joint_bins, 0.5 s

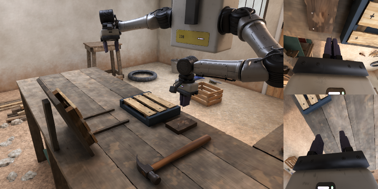R joints 57 67 -48 127 -88 87 -15, 419 -278 276, 12 32 -94, 94 -34 0, 48. L joints 65 47 -93 130 -116 85 78, 350 170 89, 0 0 -100, -12 -99 0, 3. Torso joints 384. Base. Camera 1063 655 493, -62 -67 -40, -73 68 -1

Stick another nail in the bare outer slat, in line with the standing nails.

128 128 128 128 128 128 128 129 127 60 128 110 128 148 174 1 128 128 128 128
